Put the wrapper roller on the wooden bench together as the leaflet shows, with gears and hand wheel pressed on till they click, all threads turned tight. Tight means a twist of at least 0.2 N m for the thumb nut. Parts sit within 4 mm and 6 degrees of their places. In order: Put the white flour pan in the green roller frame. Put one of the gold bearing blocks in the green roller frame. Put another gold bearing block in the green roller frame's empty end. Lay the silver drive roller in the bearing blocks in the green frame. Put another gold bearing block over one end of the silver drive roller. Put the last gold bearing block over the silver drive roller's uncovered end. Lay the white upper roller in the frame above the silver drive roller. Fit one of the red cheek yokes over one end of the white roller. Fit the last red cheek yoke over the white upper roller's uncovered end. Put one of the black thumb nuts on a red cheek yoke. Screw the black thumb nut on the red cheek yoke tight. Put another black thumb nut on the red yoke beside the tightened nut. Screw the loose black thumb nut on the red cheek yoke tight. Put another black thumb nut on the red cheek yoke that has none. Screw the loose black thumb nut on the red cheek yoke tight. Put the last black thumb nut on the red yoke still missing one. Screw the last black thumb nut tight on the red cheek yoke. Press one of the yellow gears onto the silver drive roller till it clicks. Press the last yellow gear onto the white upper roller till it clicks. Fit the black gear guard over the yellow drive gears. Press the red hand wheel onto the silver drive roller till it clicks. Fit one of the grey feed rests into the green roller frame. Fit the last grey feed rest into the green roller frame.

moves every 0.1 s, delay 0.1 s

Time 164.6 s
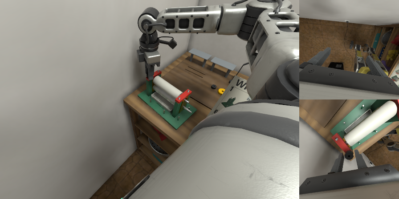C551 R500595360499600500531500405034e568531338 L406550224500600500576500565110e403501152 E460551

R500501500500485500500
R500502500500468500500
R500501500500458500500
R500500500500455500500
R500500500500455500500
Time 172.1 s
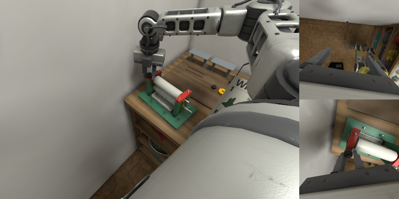C551 R501596362499600500597501475026e569532338 L406550224500600500576500565110e404501152 E460551

R498500508
R492500490
R491500478
R496500480
R502500492
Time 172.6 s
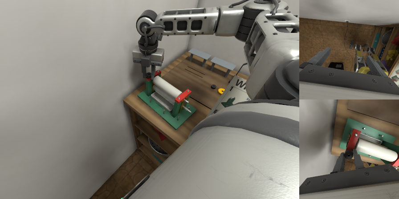C551 R499596358500600500597500475025e568532338 L406550224500600500576500565110e403501152 E460551

R507500510
R509500523
R504500520
R498500508
R492500489e495498502
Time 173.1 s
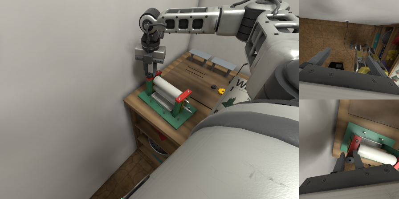C551 R500596364500600499597500475025e567532338 L406550224500600500576500565110e403501152 E460551

R491500478e498496501
R496500487
R501499503
R503499508
R502500504
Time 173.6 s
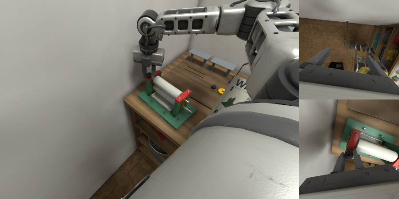C551 R500596360500600500597500475025e568531338 L406550224500600500576500564110e403501152 E460551

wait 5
R500501499
hold
hold
hold
R501500500500500500492
hold
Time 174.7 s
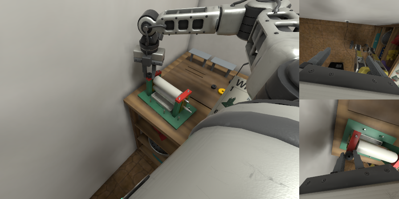C551 R500596360500600500597500475025e568531338 L406550224500600500576500565110e403501152 E460551

R501500500
R501500500500500500490
R501500500500504500500
R501500500500512500500
R501500500500518500500
R501500500500520500500
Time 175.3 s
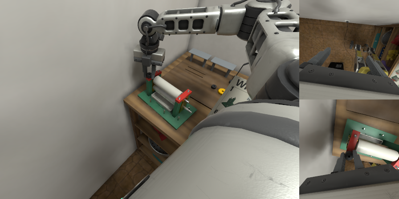C551 R500596360500600500593500464024e568531338 L406550224500600500576500565110e404501152 E460551

R501500500500521500500
R501500500500521500500
R501500500500520500500
R501500500500520500500
R501500500500520500500
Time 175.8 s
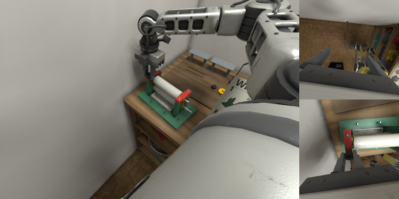C551 R500596360500600500574500433024e568532338 L406550224500600500576500565110e404501152 E460551

R501500500500520500500
R501500500500515500500
R501500500500507500500
hold
hold
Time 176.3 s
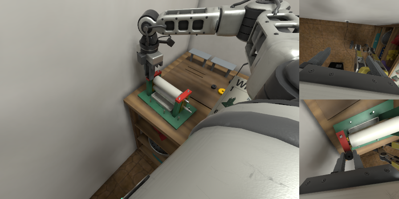C551 R500596360500600500556500417024e568532338 L406550224500600500576500565110e404501152 E460551

R501500500500501500511
hold
R500500500500500500500
hold
R500500500500489500500
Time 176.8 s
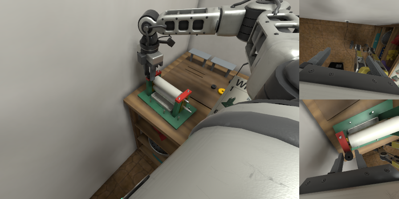C551 R500596360500600500555500417035e568532338 L406550224500600500576500565110e403501152 E460551

R500500500500469500500
R500500500500454500500
R500500500500450500500e501496500
R500500500500450500500
R500499500500450500500
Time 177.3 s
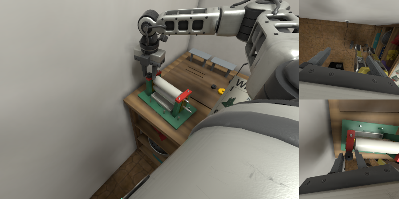C551 R500596360500600500595500470035e568531338 L406550224500600500576500565110e403501152 E460551

R500500500500449500500
R500500500500449500500
R500500500500450500500
R500500500500450500500
R500500500500461500500
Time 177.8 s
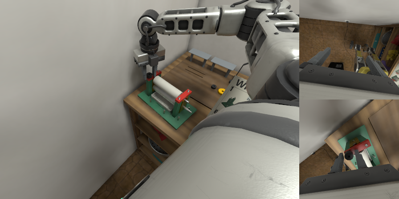C551 R500596360500600500581500559035e568532338 L406550224500600500576500565110e403501152 E460551

R500500500500481500500
R500500500500495500500
hold
hold
R500500500500500500482
hold
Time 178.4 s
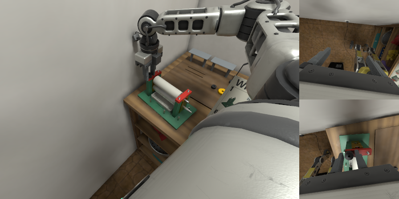C551 R500596360500600500562500578035e568532338 L406550224500600500576500565110e403501152 E460551

hold
hold
R500500500500510500500
R500500500500526500500e498497501
R500500500500538500490
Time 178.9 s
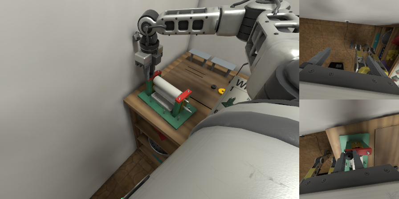C551 R500596360500600500570500571024e568531338 L406550224500600500576500565110e403501152 E460551

R500500500500542500500
R500500500500542500500
R500500500500542500500
R500500500500542500500
R500500500500542500500
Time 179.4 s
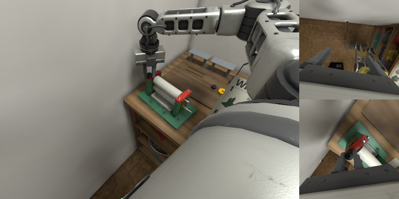C551 R500596360500600500600500502023e568532338 L406550224500600500576500565110e403501152 E460551

R501500500500542500500
R501500500500542500500e501496500
R501500500500542500500
R501500500500542500500
R501500500500533500500
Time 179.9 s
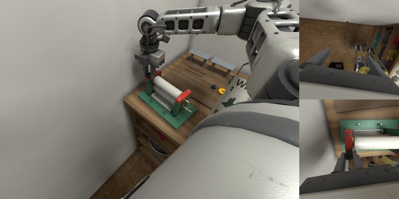C551 R500596360500600500572500431023e568531338 L406550224500600500576500565110e404501152 E460551

R501500500500517500500
R500500500500497500500
hold
hold
hold
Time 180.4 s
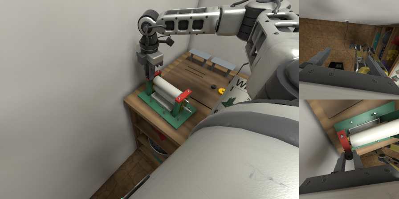C551 R500596360500600500560500420023e568532338 L406550224500600500576500565110e403501152 E460551

hold
R500500500500505500500
R500500500500511500500
R500500500500515500500
R500500500500514500500
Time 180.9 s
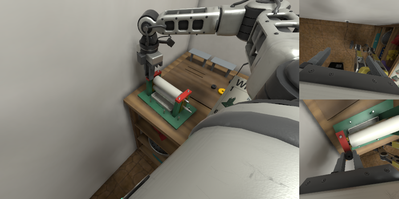C551 R500596360500600500551500414023e568532338 L406550224500600500576500565110e403501152 E460551

R500500500500510500500
hold
hold
R500500500500500500521
R500500500500499500500
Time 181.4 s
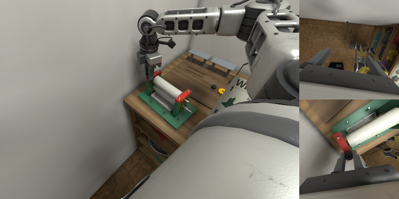C551 R500596360500600500545500410038e568532338 L406550224500600500576500565110e403501152 E460551

hold
R500498500
R500489500
R502480501500501500500
R514478506500505500500
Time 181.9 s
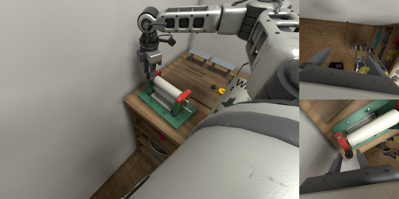C551 R500592360500600500545500410044e569531338 L406550224500600500576500565110e403501152 E460551

R529483512500510500500
R543494517500514500500
R551506520500517500500
R554513522500518500500
R553516522500518499500
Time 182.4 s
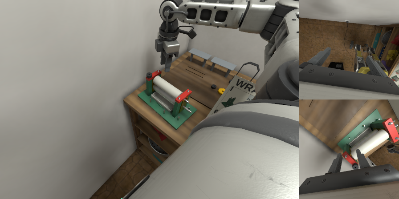C551 R523590370499600500520500402044e583530330 L406550224500600500576500565110e403501152 E460551

R552519522500518499500
R552521521500518500500
R551523520500518500500
R550525520500517500500
R548527520500517500500
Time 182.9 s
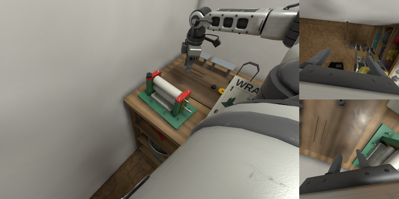C551 R551602381500600499486499401044e591530324 L406550224500600500576500565110e403501152 E460551

R547528520501516499500
R544527518501515499500
R539525516500513500500
R529520513500510500500
R520515509501507500500
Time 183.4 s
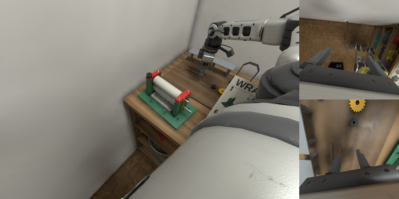C551 R573616390500600499461499408044e589533326 L406550224500600500576500565110e403501152 E460551

R510508504
R504502501500501499500
hold
hold
hold
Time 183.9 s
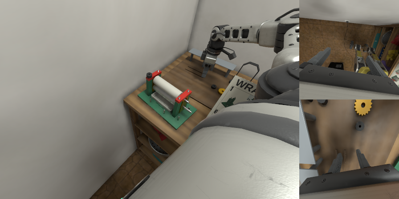C551 R575618391501600500458500409044e588534326 L406550224500600500576500565110e403501152 E460551

hold
R499500500
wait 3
B500500504
B500500514
B500500523
R499500500 B500500522
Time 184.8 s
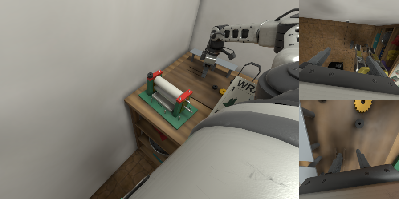C551 R575618391500600500458500409044e586534327 L406550224500600500576500565110e404501151 E460551

B498500511
R501500500 B488500502
B473500499
B458500499
B450500499
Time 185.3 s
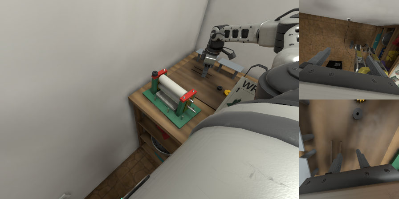C551 R575618391501600500458500409044e590534324 L406550224500600500576500564110e405500149 E460551

B450500500
B458500500
B471500500
hold
hold
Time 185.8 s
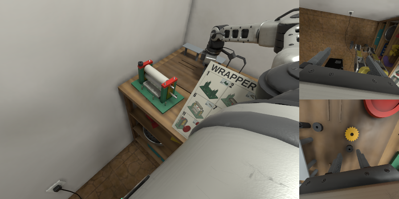C551 R575618392500600500458500409044e587534327 L406550224499600500576500565110e403501152 E460551

hold
hold
hold
hold
hold
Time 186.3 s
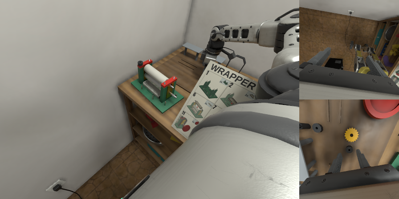C551 R575618391500600500458500409044e588534327 L406550224500600500576500565110e403501152 E460551

R501506499
R502512498
R501516499500501500500
R500516499
R501514499
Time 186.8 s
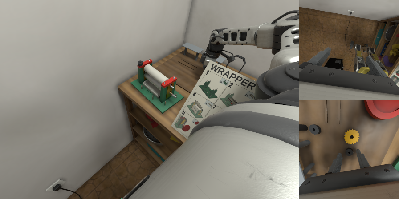C551 R575623391500600500457500410044e586536327 L406550224500600500576500565110e403501152 E460551

R501510499
R500506500
hold
hold
hold
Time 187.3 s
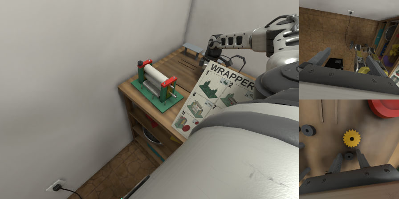C551 R576627391500600500457500410044e585538328 L406550224500600500576500565110e403501152 E460551

R500500500500500500475
hold
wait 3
R500499500500500500492
R497492500500498500500
R492484501500493500500
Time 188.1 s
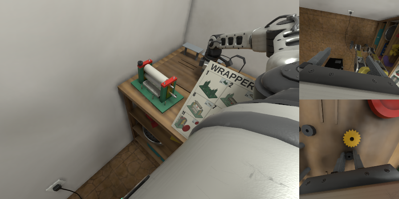C551 R576627391501600500457500410024e586537328 L406550224500600500576500565110e403501152 E460551

R477479501500482500500
R461478502500470500500
R450476503500461500500
R445474503499456500500
R443472502499455500500
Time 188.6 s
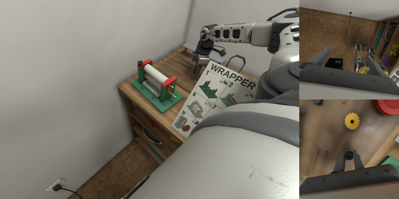C551 R558615392500600500506500400024e583535330 L406550224500600500576500565110e403501152 E460551

R442472503500455500500
R443472503500455500500
R443473503499455500500e469493516
R443473503499455501500e465493516
R443472503500455501500
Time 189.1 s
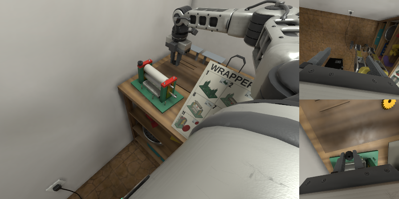C551 R526599393501600500579499439024e568533338 L406550224500600500576500565110e403500152 E460551

R446476502500457500500
R451481503500461500500
R463493502500470500500
R476503501501481500500
R489505501501491501500
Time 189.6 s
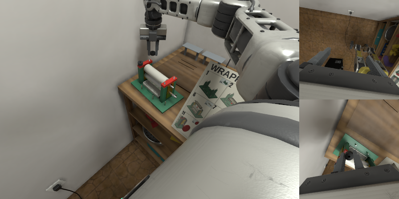C551 R502590394501600500600499503024e550532342 L406550224500600500576500565110e404501152 E460551

R497502501500497501500
hold
hold
R500503494
R501505489
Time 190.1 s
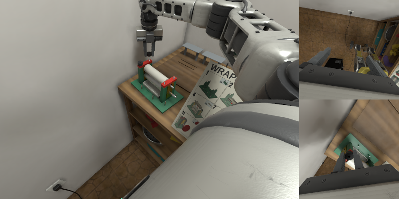C551 R500591394500600500600500508024e550532342 L406550224500600500576500565110e403501152 E460551

R501505492
R501504497499501499500
R500504499499506499500
R500504500500512500500
R500503500501521500500
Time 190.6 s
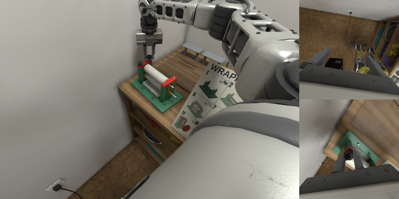C551 R500594391501600499600499502024e552533342 L406550224500600500576500565110e403501152 E460551

R500503500500530500500
R500504500500540500500
R500503500500547500500
R500501500500550500500
R500501500500550500500
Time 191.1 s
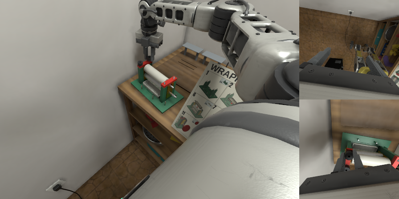C551 R500595392500600500578499438024e551534342 L406550224500600500576500565110e403501152 E460551

R500501500500550500500e502497499
R500501500500547500500
R500501500500530500500
R500501500500511500500
hold
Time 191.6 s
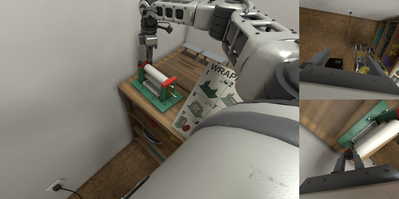C551 R500595392500600499517499401024e552533342 L406550224500600500576500565110e403501152 E460551

hold
R500501500500500500510
hold
hold
hold
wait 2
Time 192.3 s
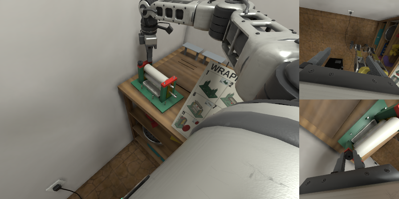C551 R500595391500600499516499401034e552533342 L406550224500600500576500565110e404501152 E460551

hold
hold
R500499500501489500500
R500499500500471500500
R500500500500458500500
R500500500500453500500
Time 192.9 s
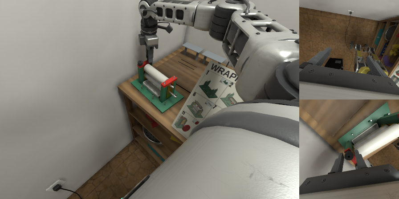C551 R500595391500600500543499410034e552533342 L406550224500600500576500565110e403501152 E460551

R500500500500453500500
R500500500500453500500
R500500500500463500500
R500500500500482500500
hold
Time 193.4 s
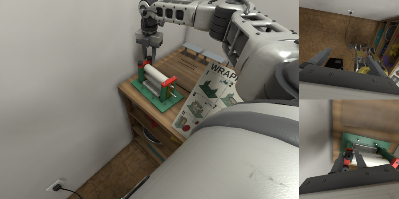C551 R500595391500600500594500465034e552533342 L406550224500600500576500565110e403501152 E460551

hold
R502500499499500500492
R504500500
R505500506
R507501511
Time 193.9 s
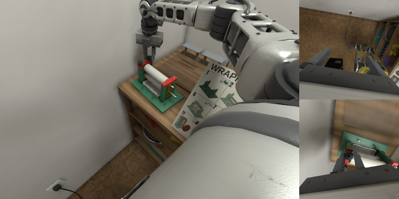C551 R500595391500600499594500467026e552533342 L406550224500600500576500565110e404500152 E460551

R502501510
R497501504
R491500490
R489500478
R494499480
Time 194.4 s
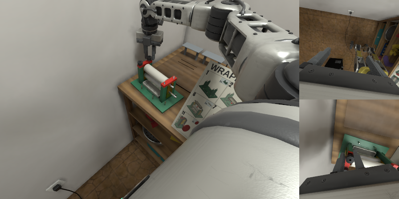C551 R500595392501600499594499466026e551534342 L406550224500600500576500565110e403501152 E460551

R503499492
R509500510
R510501522
R506501520
R498501508
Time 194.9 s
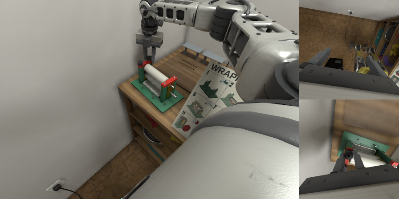C551 R501595394500600499594500466026e550534342 L406550224500600500576500565110e404501152 E460551

R491500490
R489500478
R494500481
R502500492
R509500509
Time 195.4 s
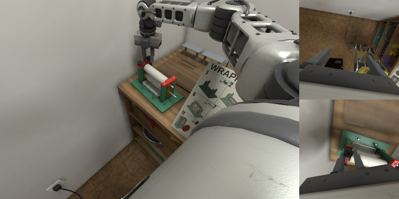C551 R499595388501600500594499466026e554534342 L406550224500600500576500565110e404501152 E460551

R510500522
R506500520
R498500508
R491500490
R489500478
